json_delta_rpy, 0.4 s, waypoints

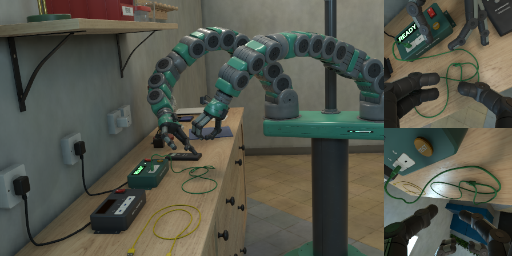R 731 -425 891, 56 58 -60, -83 37 -42, 66, tips 0 -24 146, 12 96 134, -12 24 147. L 726 -334 925, 20 -47 -86, -89 27 -35, 23, tips 0 21 130, 12 -19 131, -12 -19 131. Camera 1986 240 1279, -88 -42 -22, -42 91 -8

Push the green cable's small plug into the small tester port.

{"right": {"position": {"x": -7.6, "y": -15.8, "z": 3.4}, "rotation": {"roll": 0.2, "pitch": 0.0, "yaw": 3.0}, "thumb": {"thumb_x": 0.0, "thumb_y": -0.2, "thumb_z": 0.0}, "index": {"index_x": 0.0, "index_y": 0.0, "index_z": -0.1}, "middle": {"middle_x": 0.0, "middle_y": -0.3, "middle_z": -0.3}}, "left": {"position": {"x": -17.6, "y": 16.2, "z": -33.2}, "rotation": {"roll": 11.3, "pitch": 0.1, "yaw": -11.6}, "grip": 0.17, "thumb": {"thumb_x": 0.0, "thumb_y": -0.9, "thumb_z": -0.6}, "index": {"index_x": 0.0, "index_y": 1.0, "index_z": -1.0}, "middle": {"middle_x": 0.0, "middle_y": 1.6, "middle_z": -0.5}}}
